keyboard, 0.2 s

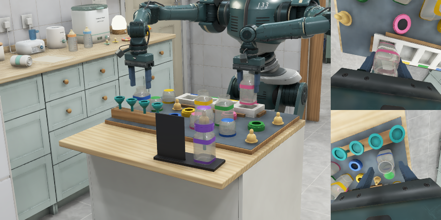R -114 460 1827, 0 100 -1, -77 1 64, 70. L 294 485 1794, -1 100 0, -81 -1 58, 55. Base. Camera 1401, -1 30 95, 100 4 0

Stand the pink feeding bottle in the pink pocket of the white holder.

R> f19 L> f13 x4
